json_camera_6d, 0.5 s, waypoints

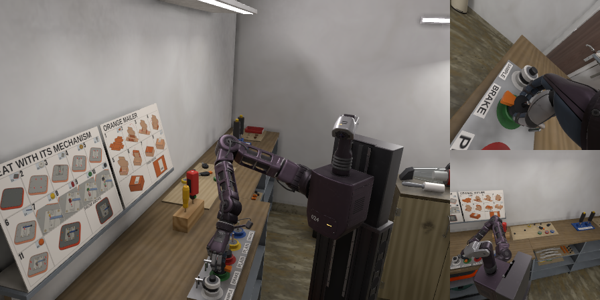R -16 397 1204, -4 95 32, -42 27 -86, 32, tips 12 16 104, 20 60 105, 5 62 105, -9 36 47, -18 35 43. Base. Camera 817, 4 -95 -32
{"arm": {"position": [-0.016, 0.397, 1.204], "rotation": [0.905, 0.166, -0.391, -0.424, 0.273, -0.864], "gripper": 0.032, "thumb": [0.012, 0.016, 0.104], "index": [0.020, 0.060, 0.105], "middle": [0.005, 0.062, 0.105], "ring": [-0.009, 0.036, 0.047], "little": [-0.018, 0.035, 0.043]}, "base": [0.000, 0.000, 0.000]}

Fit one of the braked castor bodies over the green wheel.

{"arm": {"position": [-0.016, 0.404, 1.206], "rotation": [0.905, 0.167, -0.392, -0.424, 0.273, -0.864], "gripper": 0.042, "thumb": [0.013, 0.010, 0.104], "index": [0.020, 0.066, 0.105], "middle": [0.005, 0.068, 0.105], "ring": [-0.008, 0.035, 0.047], "little": [-0.018, 0.035, 0.043]}, "base": [0.000, 0.000, 0.000]}
